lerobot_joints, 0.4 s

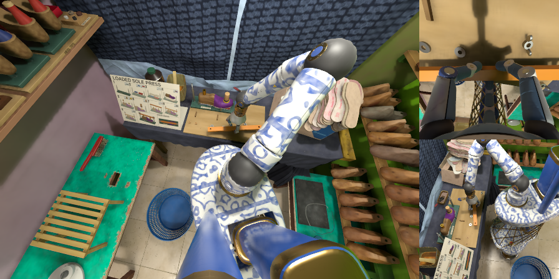R joints 59 47 41 132 107 -30 -5, 366 -124 814, 0 0 -100, -68 -73 0, 33, tips 0 -24 146, 20 11 147, -23 14 148. Torso joints 569. Base. Head -15 66. Camera -2 135 1570, 39 -10 -91, -26 -97 0
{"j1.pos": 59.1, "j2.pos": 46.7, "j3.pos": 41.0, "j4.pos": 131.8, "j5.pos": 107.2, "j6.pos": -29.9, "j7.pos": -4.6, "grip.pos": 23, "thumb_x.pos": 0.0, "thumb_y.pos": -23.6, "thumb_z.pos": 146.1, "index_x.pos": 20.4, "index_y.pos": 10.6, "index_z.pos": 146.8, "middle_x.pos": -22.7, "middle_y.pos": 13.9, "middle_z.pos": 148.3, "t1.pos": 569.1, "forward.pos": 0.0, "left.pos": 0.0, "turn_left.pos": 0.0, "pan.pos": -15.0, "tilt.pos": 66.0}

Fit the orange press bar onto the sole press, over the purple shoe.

{"j1.pos": 70.0, "j2.pos": 36.7, "j3.pos": 57.7, "j4.pos": 130.2, "j5.pos": 129.2, "j6.pos": -40.1, "j7.pos": -18.6, "grip.pos": 12, "thumb_x.pos": 0.0, "thumb_y.pos": -16.2, "thumb_z.pos": 143.3, "index_x.pos": 8.8, "index_y.pos": 10.7, "index_z.pos": 142.7, "middle_x.pos": -4.0, "middle_y.pos": 3.2, "middle_z.pos": 139.6, "t1.pos": 569.3, "forward.pos": -0.1, "left.pos": 0.0, "turn_left.pos": 0.0, "pan.pos": -15.0, "tilt.pos": 66.0}
